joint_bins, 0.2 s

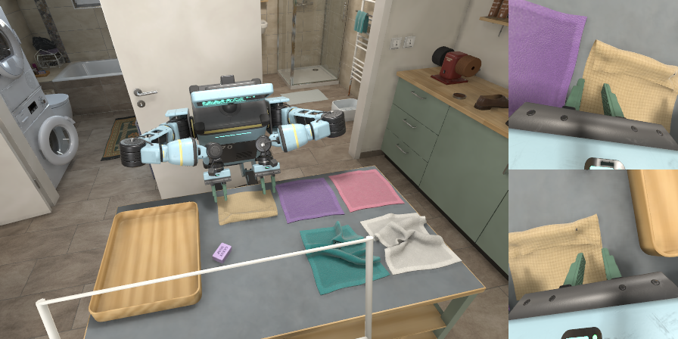R joints 138 33 -101 133 -109 84 -78, 442 -105 64, 45 0 -89, 0 -100 0, 32. L joints 139 34 -102 134 72 -83 102, 440 108 62, 45 0 -89, 0 -100 0, 32. Torso joints 334. Base. Camera 1389 -112 910, -79 13 -60, 20 98 -4

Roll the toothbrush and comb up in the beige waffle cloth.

129 130 138 121 162 129 115 74 129 132 137 122 162 127 113 75 128 128 128 128
